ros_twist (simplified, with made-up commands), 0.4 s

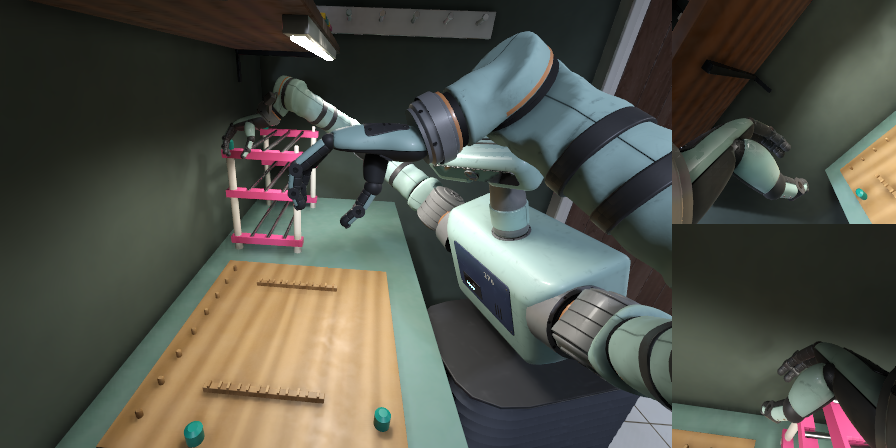R 681 -352 328, 33 39 -86, 83 -56 6, 38, tips 12 14 104, 17 65 106, 3 65 105. L 539 170 386, 42 -7 -91, -89 16 -42, 40, tips 13 -11 105, 17 -64 105, 4 -65 106. Base. Camera 592 475 512, -19 -88 -42, -98 19 4

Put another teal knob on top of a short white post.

right_twist: {linear: {x: -0.142, y: 0.174, z: -0.086}, angular: {x: 0.02, y: -0.02, z: 0.39}}
right_gripper: {position: 0.038}
right_thumb: {thumb_x: 0.000, thumb_y: 0.000, thumb_z: 0.000}
right_index: {index_x: 0.000, index_y: 0.000, index_z: 0.000}
right_middle: {middle_x: 0.000, middle_y: 0.000, middle_z: 0.000}
left_twist: {linear: {x: 0.001, y: 0.000, z: 0.000}, angular: {x: 0.00, y: 0.00, z: 0.00}}
left_gripper: {position: 0.041}
left_thumb: {thumb_x: 0.000, thumb_y: 0.000, thumb_z: 0.000}
left_index: {index_x: 0.000, index_y: 0.000, index_z: 0.000}
left_middle: {middle_x: 0.000, middle_y: 0.000, middle_z: 0.000}
cmd_vel: {linear: {x: 0.000, y: 0.000}, angular: {z: 0.000}}
